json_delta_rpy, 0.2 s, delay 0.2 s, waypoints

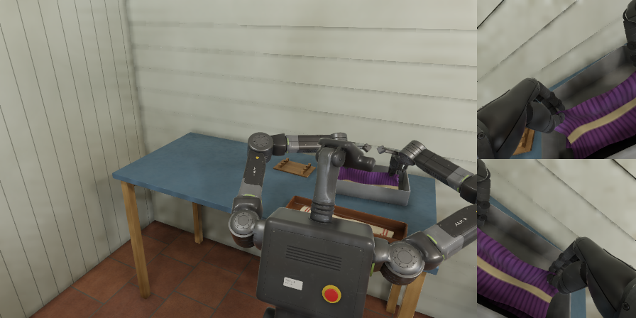R 680 -224 948, 30 9 -95, 95 3 30, 0, tips 17 30 124, 20 46 124, 4 45 124, -12 47 122, -28 49 109. L 682 -43 948, 29 -10 -95, -95 4 -30, 0, tips 16 -36 124, 23 -50 126, 4 -50 124, -12 -46 122, -27 -49 109. Base. Camera -694 -57 1570, 85 32 -42, 35 -94 0

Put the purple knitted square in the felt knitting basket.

{"right": {"position": {"x": 46.1, "y": 0.0, "z": -53.5}, "rotation": {"roll": 0.2, "pitch": 1.5, "yaw": 0.0}, "thumb": {"thumb_x": -0.1, "thumb_y": 17.1, "thumb_z": -4.9}, "index": {"index_x": -0.3, "index_y": -7.8, "index_z": -4.0}, "middle": {"middle_x": 0.7, "middle_y": -3.1, "middle_z": -1.0}, "ring": {"ring_x": 0.0, "ring_y": 0.2, "ring_z": 0.1}, "little": {"little_x": 0.1, "little_y": 0.0, "little_z": 0.0}}, "left": {"position": {"x": 46.2, "y": -0.3, "z": -53.7}, "rotation": {"roll": 0.2, "pitch": 1.5, "yaw": 0.0}, "thumb": {"thumb_x": 1.2, "thumb_y": -14.9, "thumb_z": -5.7}, "index": {"index_x": -3.0, "index_y": 10.8, "index_z": -4.1}, "middle": {"middle_x": 0.4, "middle_y": 2.5, "middle_z": -1.6}, "ring": {"ring_x": 0.0, "ring_y": -0.1, "ring_z": 0.1}, "little": {"little_x": -0.8, "little_y": -0.4, "little_z": -0.1}}}
